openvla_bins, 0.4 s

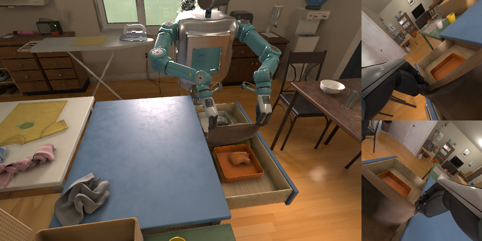R 145 27 900, 7 81 58, 14 57 -81, 0, tips 14 41 124, 22 51 126, 3 49 124. L 372 14 918, -7 82 56, -14 -57 81, 0, tips 12 -40 125, 21 -47 124, 4 -49 126. Base. Camera 785, 1 -78 -63

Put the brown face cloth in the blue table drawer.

127 125 137 127 127 129 1 128 128 128 128 128 128 128 128 128 126 122 140 127 129 127 0 128 128 128 128 128 128 128 128 128 128 128 128
